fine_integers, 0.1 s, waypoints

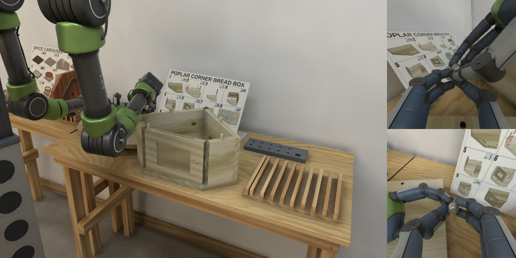R 542 90 141, 63 38 -67, 60 -79 12, 12, tips 0 -14 145, 12 16 146, -12 14 146. L 548 108 123, 72 -69 -4, -68 -69 -24, 0, tips 0 10 145, 12 -8 146, -12 0 144. Base. Camera -330 -918 654, 69 59 -42, 65 -76 2
54219,9032,14113,-25686,-9486,-11939,1213,0,-1410,14511,1152,1578,14624,-1151,1449,14649,54828,10780,12314,17813,-9814,18959,0,0,970,14498,1152,-824,14644,-1152,8,14367,0,0,0

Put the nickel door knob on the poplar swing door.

54218,9010,14125,-25683,-9486,-11944,0,0,-401,14110,1151,806,14389,-1152,612,14372,54796,10897,12268,17783,-9869,18965,930,0,1751,14472,1152,-1581,14605,-1151,-911,14434,-14,-28,-5
